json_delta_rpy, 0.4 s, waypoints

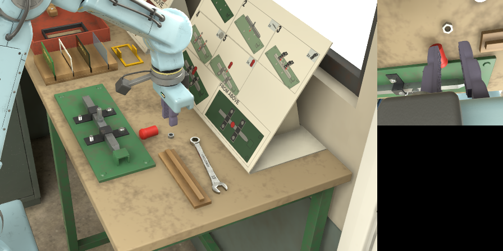R 503 142 977, 1 1 -100, 5 -100 -1, 20. Camera 111 -741 1667, 36 72 -60, 90 -43 2

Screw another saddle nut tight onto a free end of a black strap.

{"arm": {"position": {"x": 2.2, "y": -2.6, "z": -45.7}, "rotation": {"roll": -0.2, "pitch": 0.3, "yaw": 2.7}}}
